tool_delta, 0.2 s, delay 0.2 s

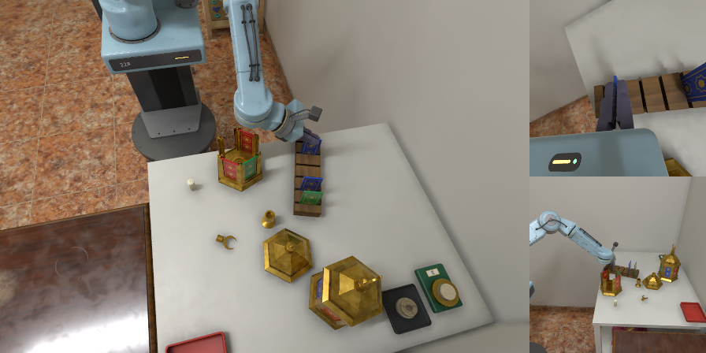R 157 607 441, 83 56 -6, -7 0 -100, 3. Camera 707, 4 88 48, 100 -5 0

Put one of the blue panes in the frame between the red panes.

R514500491500500500497
